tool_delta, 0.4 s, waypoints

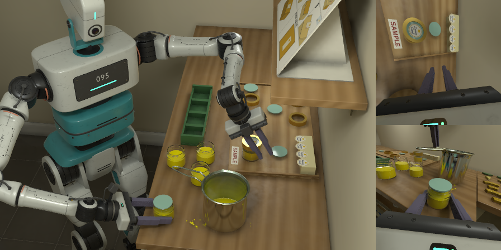R -89 1268 1171, 90 34 28, 29 0 -96, 67. L 245 1151 1324, 50 87 -3, 87 -50 -1, 26. Base. Camera 1290, -1 61 79, 100 1 0

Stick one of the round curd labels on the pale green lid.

R500500500500500500487 L546560587483497507500 B500500500
